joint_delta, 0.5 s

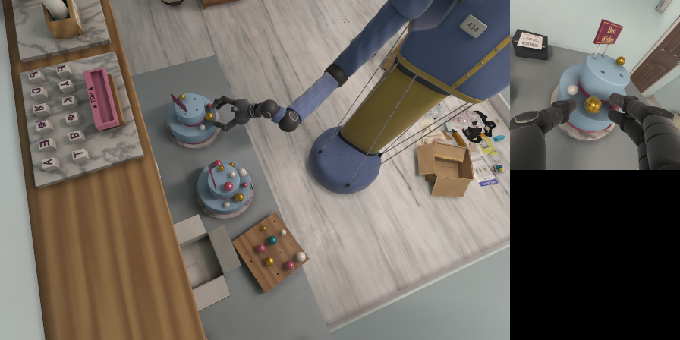R joints 6 12 6 101 72 -49 52, 682 -696 178, 33 -79 -52, -78 -54 33, 54, tips 0 -43 178, 15 34 178, -15 34 178. Torso joints 934. Base. Camera 1157 -251 1262, -31 -13 -94, -57 82 7

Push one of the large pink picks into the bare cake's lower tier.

R518363579599512579324492t500508499i500500500m500500500 B500500499
